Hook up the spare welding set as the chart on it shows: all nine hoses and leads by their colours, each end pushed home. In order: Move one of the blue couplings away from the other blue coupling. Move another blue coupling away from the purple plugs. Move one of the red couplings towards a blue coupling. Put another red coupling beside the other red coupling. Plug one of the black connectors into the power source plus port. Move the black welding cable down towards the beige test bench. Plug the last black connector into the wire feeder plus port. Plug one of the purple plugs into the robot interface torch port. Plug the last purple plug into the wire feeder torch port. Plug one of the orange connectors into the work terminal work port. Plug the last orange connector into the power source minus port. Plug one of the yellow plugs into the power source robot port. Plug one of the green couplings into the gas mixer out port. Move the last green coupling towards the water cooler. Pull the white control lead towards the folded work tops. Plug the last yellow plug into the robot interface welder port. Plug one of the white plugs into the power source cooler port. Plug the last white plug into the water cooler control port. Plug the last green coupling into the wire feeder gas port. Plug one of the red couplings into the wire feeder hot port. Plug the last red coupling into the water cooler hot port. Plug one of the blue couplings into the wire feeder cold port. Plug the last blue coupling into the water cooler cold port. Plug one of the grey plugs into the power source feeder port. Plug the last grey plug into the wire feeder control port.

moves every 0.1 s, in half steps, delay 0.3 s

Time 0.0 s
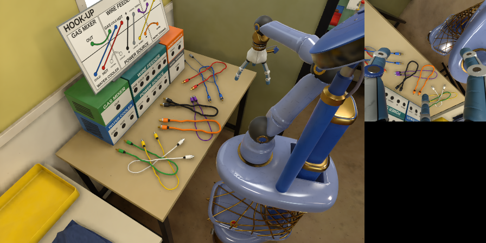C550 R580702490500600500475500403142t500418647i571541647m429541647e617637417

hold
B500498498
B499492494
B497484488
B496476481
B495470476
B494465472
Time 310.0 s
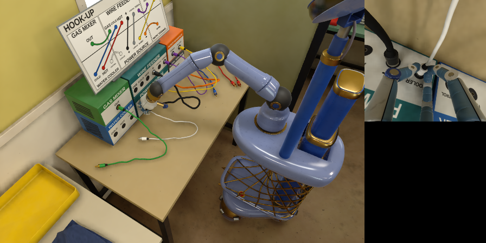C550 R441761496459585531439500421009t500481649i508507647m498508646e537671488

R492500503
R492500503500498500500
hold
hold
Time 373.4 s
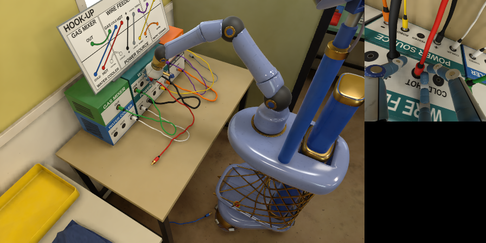C550 R452726515463587532433499426030t500451648i511506647m492503645e547636480

Rm477505506
Rm479506505
R498488504m480505504
R505476490m482505504
R523464472498500500500m483505503
R543458456500496500500m488505502
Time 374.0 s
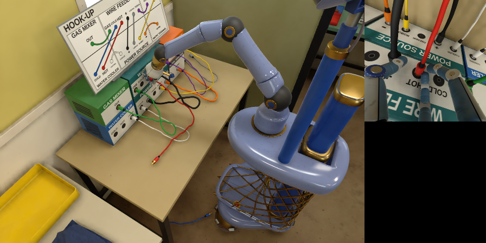C550 R453726515464587533433500426031t500452648i511506647m491505647e547636480

R551472437500480500500t500501500m504501499
R545496418500456498500t500503499m512498497
R533516411498438498500t500504499m513497497
R524526408498430500500m509497498
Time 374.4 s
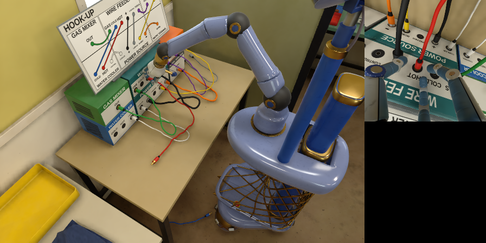C550 R456721511464587532433500426041t500452648i511506647m476509650e553629476

R520532408498426500500t500502500m505498499
R518534405498426500500
R518532407498426502500t500501500
R516532407498424502500e507552585
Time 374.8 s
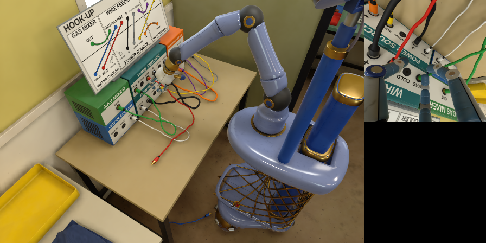C550 R465721490454587515469500405032t500455647i511506647m487507647e563624476

R516532407498424502500e497568590
R516532407496426502500
R514534405496428502500
R514538405498430502500
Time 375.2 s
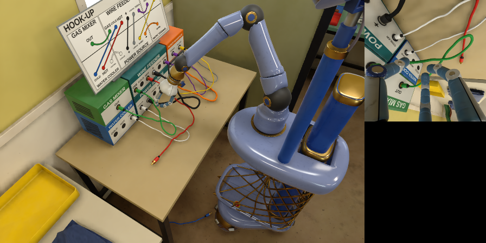C550 R468728472452587492517500401029t500456647i511506647m490506647e565630489

R514552407498444502500
R515566411498462502500
R515578417498478500500
R510584425
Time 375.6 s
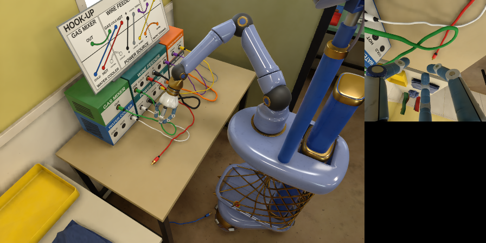C550 R471735451463587467566500425029t500456647i511506647m490506647e559647503

R494572439
R470548459
R454528475
R450516483
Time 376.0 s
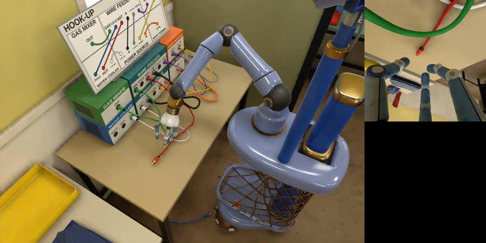C550 R474753430472586457583499444029t500456647i511506647m490506647e545655499

R461508490
hold
R498500502
hold
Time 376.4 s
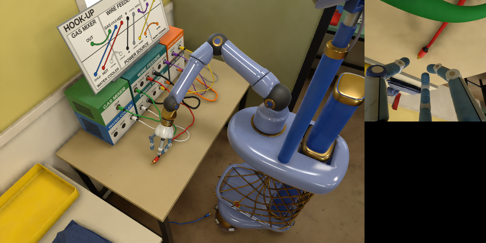C550 R466761423472586457583499444029t500456647i511506647m490506647e535662492

hold
R500498500
hold
R500498500
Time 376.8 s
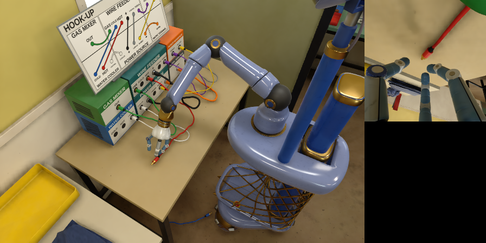C550 R463762422472586457583499444029t500456647i511506647m490506647e534663492

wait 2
R504516498500502500500
R507534495500504502500
R507544491500506502500
R509544493500506502500
R506540497
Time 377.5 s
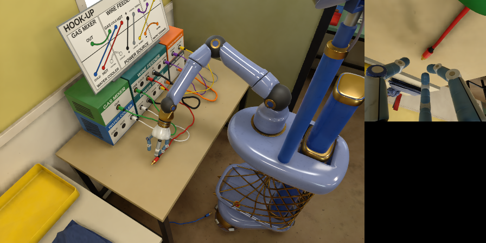C550 R464763422472586458582499443029t500456647i511506647m490506647e533663491

R502532500
R500518500
hold
R500502500i502500501
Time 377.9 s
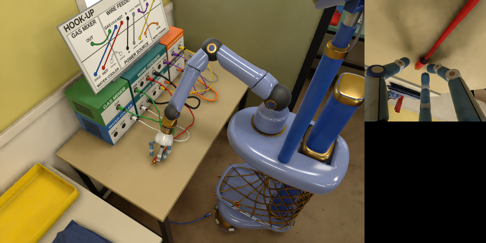C550 R465772421469585458580500440029t500456647i511506647m490506647e530664486

Ri504501502
Rt500511499i502500501m505497498
Rt500514503i501500501
Rt500517501i496497499
Rt500518500i494495499
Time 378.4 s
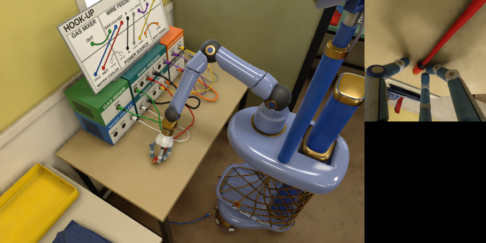C550 R465774421469586459580500440027t500456647i508505646m490506647e529665485

Rt500522496i492493498
Rt500522495i495496498
Rt500523493i495494496
Rt500524491i496490494
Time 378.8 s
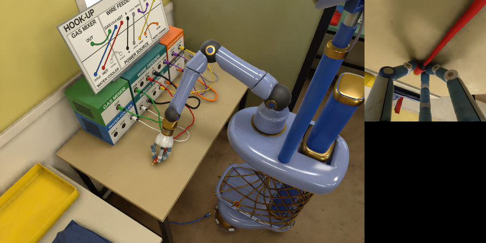C550 R465774421469586459580500440012t500474649i507504646m493504646e529665485

Ri499486494m505492497
Ri499482493m507487495
Ri496480491m508481493
Ri492478489m507478491
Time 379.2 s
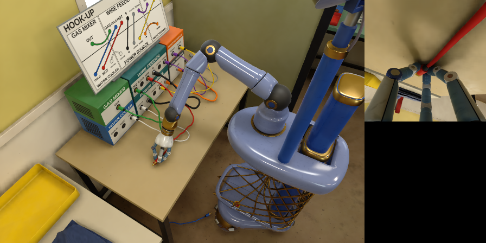C550 R465774421469585459580500440011t500482649i506510647m492509647e529664485

hold
hold
R500476502t500515494i495494497m506493496
R500450502t500528485i481486485m520485484
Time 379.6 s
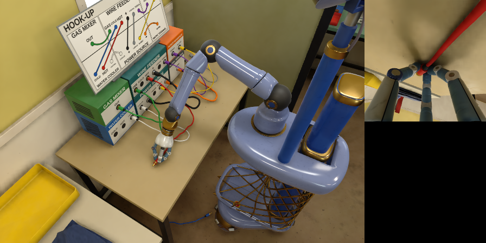C550 R465774421469585458580500440011t500481650i507508647m494508647e529664485

R500436500t500539475i469480471m531479469
R502440498t500541472i466476464m534475463
R500464500t500539474
R500488500i467474464m533473463
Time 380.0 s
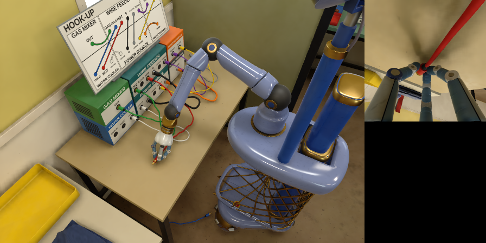C550 R465769421469586459580500440010t500480650i507508647m495508647e531662487

Ri467474465
R500500500
hold
hold
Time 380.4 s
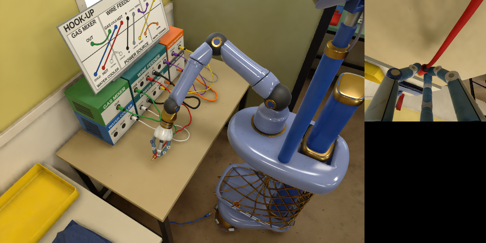C550 R465761421469586459580500440009t500483649i506509646m496509646e534658488

hold
R500466500
R500428500
R502396500
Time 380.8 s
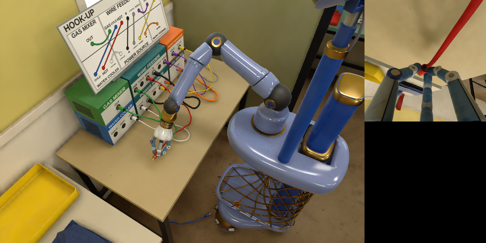C550 R465761421469586459580500440009t500483649i506509646m496509646e534658488

R500378500
R500388500
R500414500
R498454498
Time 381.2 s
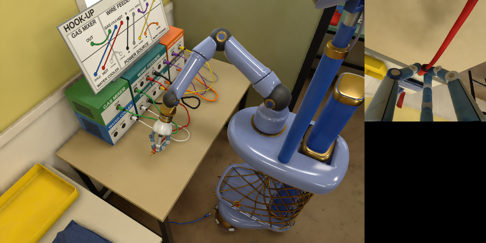C550 R465750421469586459580500440009t500483649i506509646m496509646e540652490

R498486500
R500498500
Rt500538475i467473464m532472462
hold
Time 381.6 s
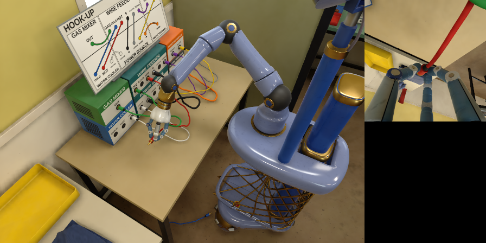C550 R465729421468586459580501440009t500483649i506509646m496509646e546645491

hold
hold
B500503500
B501513500
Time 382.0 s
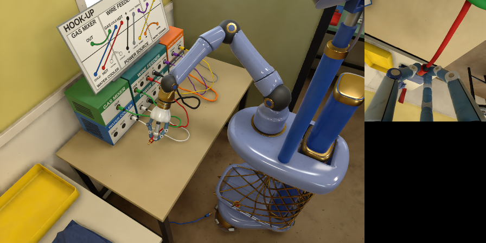C550 R465729421469586459580500440009t500482649i506509646m496509646e546646491

R498500498 B502524500
B502531500
B502531500
B501524500
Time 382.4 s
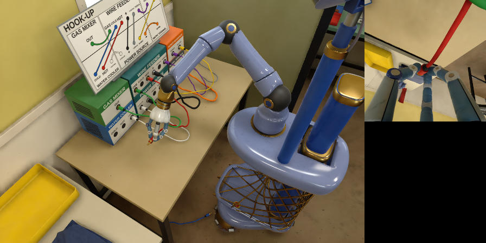C550 R464728420469585458580500440009t500482649i506509646m496509646e545646489

B501512500
hold
hold
hold
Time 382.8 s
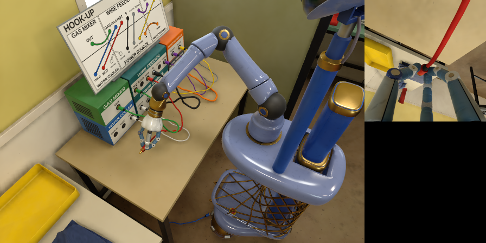C550 R457729410469586459580500440009t500482649i506509646m496509646e538646479

hold
hold
hold
hold
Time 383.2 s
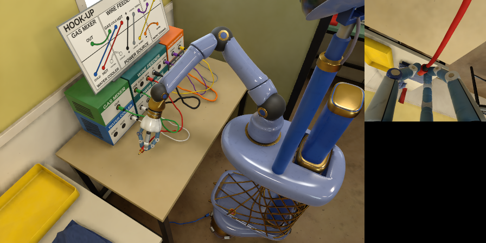C550 R456729409469586459580500440009t500482649i506509646m496509646e537646479

R489514511506518505500
R480530522509536509500
R475536526513546509500
R471538531515552510500
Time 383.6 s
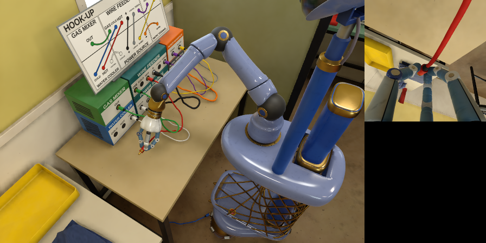C550 R456729408469586459580500440009t500482649i506509646m496509646e537646479

R469538531517554510500e482446341
R467536531519556508500t500537476i468472463m533475464e477470333
R464534533519558506500
R460532534521560506500
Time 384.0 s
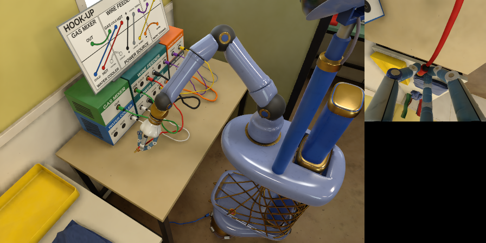C550 R450737415454586478557510419009t500482649i506509646m496509646e536633459

R453542541528568503500
R445554549530578501500
R444558553530580497500
R454554558527570495500
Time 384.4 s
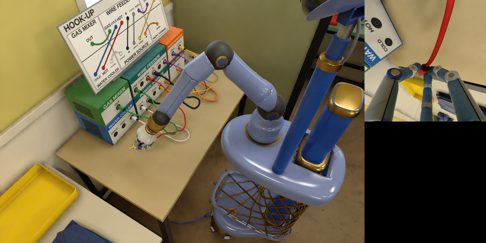C550 R443745423448585511519524405009t500482649i506508646m496509646e529633430

R473544568517548496500
R488532579510526497500
R495520586
R494514580
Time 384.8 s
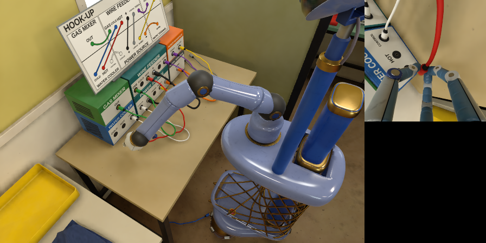C550 R432757436468579552469543415009t500482649i507508646m497509646e513655419

R485510563
R476504540
R482500518
hold
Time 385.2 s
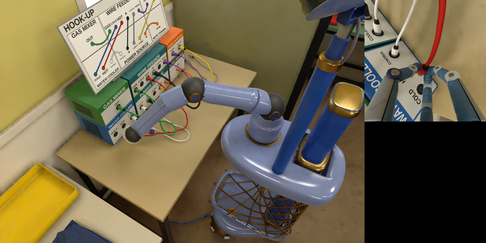C550 R430762451475577558460547421009t500482649i507508646m497509646e508663425

hold
hold
hold
hold
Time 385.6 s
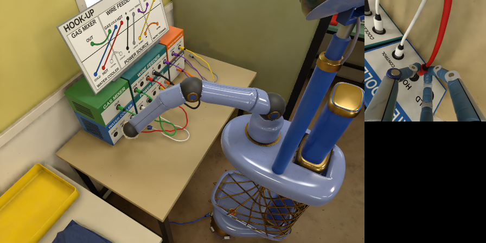C550 R426763459475577558461547421009t500482649i507508646m497509646e507666428

R500500498
R500502498i467472462
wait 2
R500498500500502502500
R500496500503508506500
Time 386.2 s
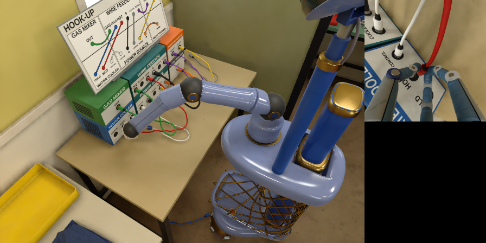C550 R426763458475577559461547421009t500482649i507508646m497509646e507666428

R498496502507516513500
R496496502509518515500
R494496499509516513500
R498498502507510507500
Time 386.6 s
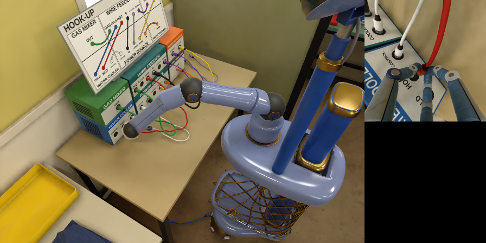C550 R426763458475576560458547423009t500482649i507508646m497509646e507666427

R498498500504504502500
hold
hold
hold
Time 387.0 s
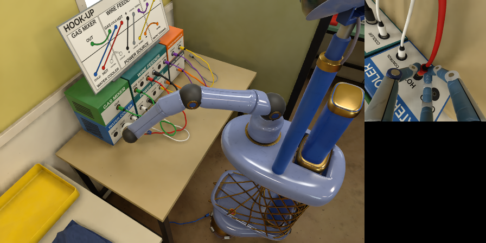C550 R425762459475570567445547431009t500482649i507508646m497509646e506670422

R502500500
R500500502
R493500505
R489502507t500537477i466472461
R487500509
R491498507
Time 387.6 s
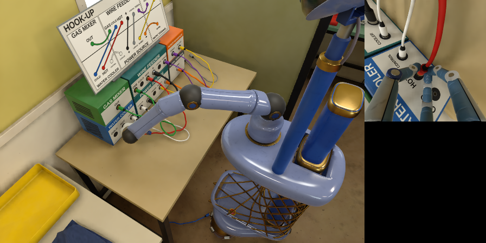C550 R425762459475570567445547431009t500482649i507508646m497509646e506670422

hold
R498500502
hold
hold
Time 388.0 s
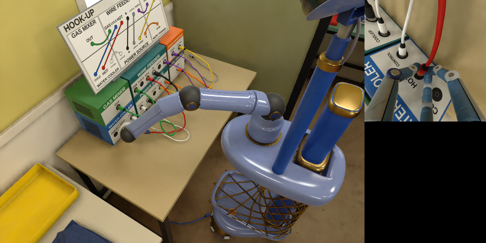C550 R423762460476570567445547431009t500482649i507508646m497509646e505672423

R491500505500504500500
R485500509500506500500
R481500512500504502500
R483500512
R481500512502502502500
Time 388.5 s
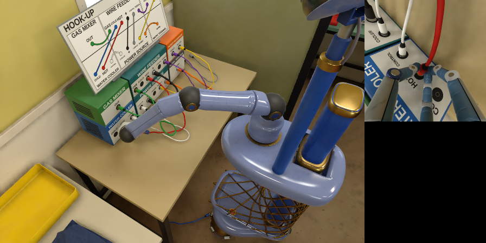C550 R422762461477570568444547432009t500482649i507507646m497508646e505674423

R478502514502502502500t500540473i465478465
hold
R487500509500500502500
R493500505500498502500
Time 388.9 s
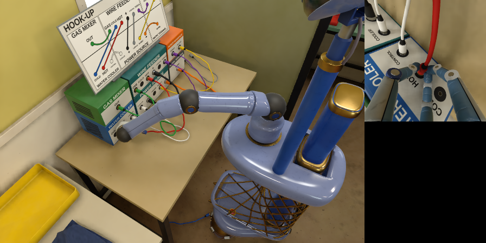C550 R420762461478570568442547434009t500481650i508506646m499508645e504678424

R500500502500494500500
R504500500
R504500500500496498500
R500500502
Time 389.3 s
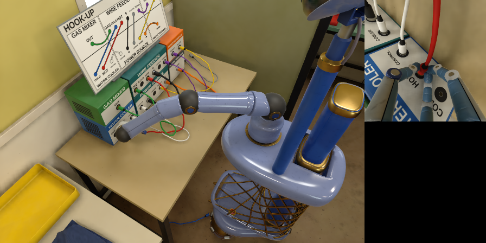C550 R420762462479570569440547435009t500481649i508507646m499508645e504679424

R496500504
R493500505
hold
hold
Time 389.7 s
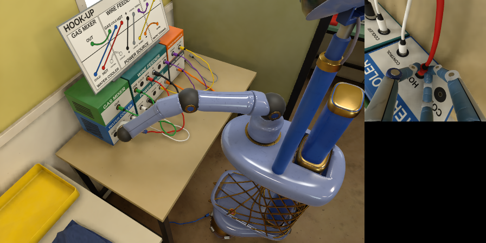C550 R421762462477570568443547433009t500482649i508507646m498509646e504676424

R496500504t500523487i479486485m517483484
Rt500489498i499500500m492497501
Rt500490496
Rt500490496i499500500
Rt500485498m493498502
Rt500478501i498499499m490495502
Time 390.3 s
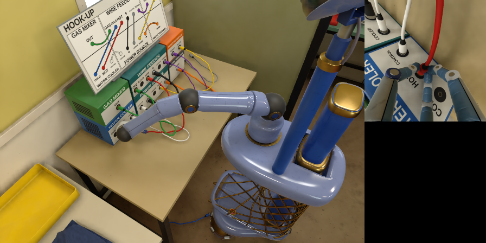C550 R420762462478570568443547433010t500479648i509507647m498508645e504677424

Rt500483503i497498499m487493502
Ri496497498m485492502
Rm483491502
R499496506500500502500m483491502
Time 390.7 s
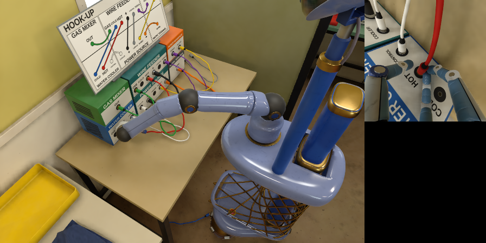C550 R420762462477570568443547433022t500465645i508508647m493508646e504677424

Ri500499499
Ri502500500
R497492506i503501501m486492502
R503486490m486492503
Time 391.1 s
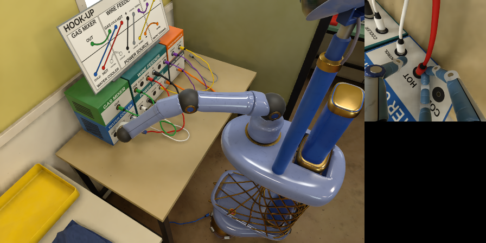C550 R420763461477570568443547432029t500451648i506506646m490506646e504677424

R507480467i501501501m488493503
R511478437m495498502
R513478411t500502499i501500500m507505499
R524470400496502498500t500503499m511507497
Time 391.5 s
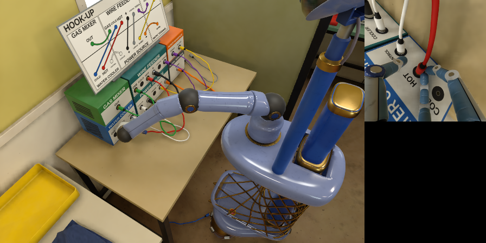C550 R420762460477570568443547432033t500451648i507506646m485502648e505676424

R542464404490500497500t500504499i502499500m510505497
R573458437479500494500
R601454474471502491500t500502500
R613452494465502488500e560376561
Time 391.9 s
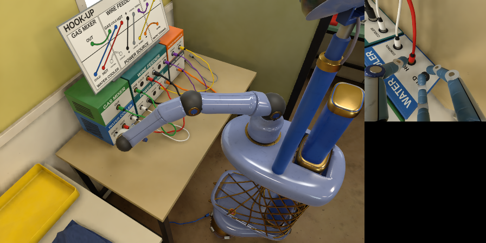C550 R424756443477571567443546432033t500453647i508507646m484503648e507671415

R615454498463502486500t500501500m501500500
R615454500463502486500
R615454500465502486500
R615454500465502484500
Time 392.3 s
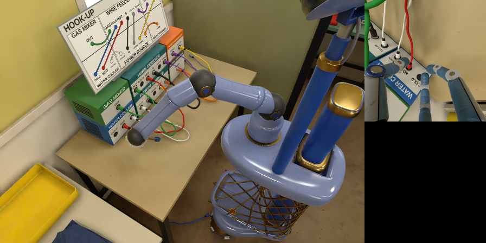C550 R443748434480583552445534424028t500456647i510506646m489505647e518647420

R615454500463502484500
R614456502463502484500
R610458501465502484500
R591466499471500485500
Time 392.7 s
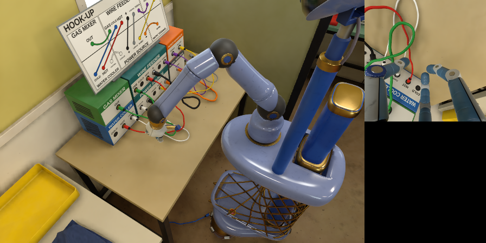C550 R468738432488595529447519417028t500456647i510506646m490505647e536627432

R566474499479500488500
R534486500487500493500
hold
R502500502
